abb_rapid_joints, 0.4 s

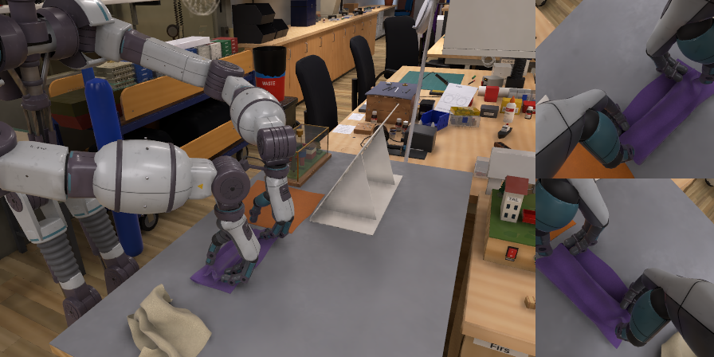R joints 78 31 -88 73 77 -78 33, 693 -140 889, -61 -12 -79, 77 15 -62, 30, tips 21 33 153, 30 83 155, 6 83 154. L joints 74 22 -81 69 71 -83 33, 704 53 894, -60 14 -79, -77 18 62, 30, tips 21 -32 153, 30 -83 155, 6 -83 154. Torso joints 568. Base. Camera 1164 -799 1506, -41 80 -44, 90 44 -3
T_ROB_R: MoveAbsJ [77.6,30.7,-88.5,73.5,76.9,-78.4,33.1], vmax, fine, tool0;
T_ROB_R: g_MoveTo 30.3;
T_ROB_R: Set_thumb [21.4,32.6,153.2];
T_ROB_R: Set_index [29.7,83.1,154.8];
T_ROB_R: Set_middle [6.1,83.5,154.1];
T_ROB_L: MoveAbsJ [74.3,21.9,-81.3,68.6,71.3,-83.3,33.0], vmax, fine, tool0;
T_ROB_L: g_MoveTo 30.5;
T_ROB_L: Set_thumb [21.5,-32.3,153.1];
T_ROB_L: Set_index [29.8,-83.3,154.8];
T_ROB_L: Set_middle [5.9,-83.0,154.4];
Set_torso [568.2];
Set_base [0.0,0.0,0.0];

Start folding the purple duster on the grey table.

T_ROB_R: MoveAbsJ [79.6,31.1,-89.2,74.2,78.3,-79.2,33.4], vmax, fine, tool0;
T_ROB_R: g_MoveTo 30.4;
T_ROB_R: Set_thumb [21.4,32.8,153.2];
T_ROB_R: Set_index [29.8,82.9,154.8];
T_ROB_R: Set_middle [5.8,83.0,154.5];
T_ROB_L: MoveAbsJ [75.6,22.1,-80.6,69.3,71.9,-84.8,33.2], vmax, fine, tool0;
T_ROB_L: Set_thumb [21.5,-31.7,153.0];
T_ROB_L: Set_index [29.7,-83.1,154.9];
T_ROB_L: Set_middle [5.9,-83.6,154.3];
